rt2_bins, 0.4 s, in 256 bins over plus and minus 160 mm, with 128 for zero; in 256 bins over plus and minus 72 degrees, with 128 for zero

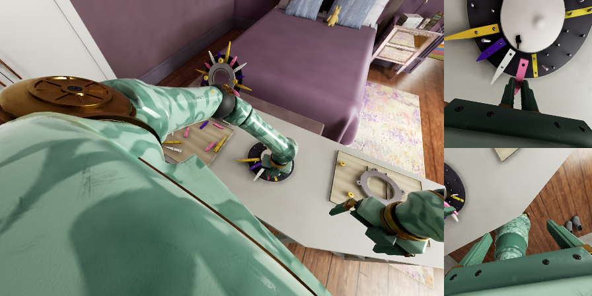R 382 -154 257, 0 0 -100, 0 -100 0, 110. L 440 123 63, 0 0 -100, 48 -88 0, 13. Base. Head 48 57. Camera 81 52 737, 36 40 -84, 74 -67 0

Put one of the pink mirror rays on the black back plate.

0 128 128 128 128 128 128 0 129 129 116 129 129 129 254 128 128 128 128 128
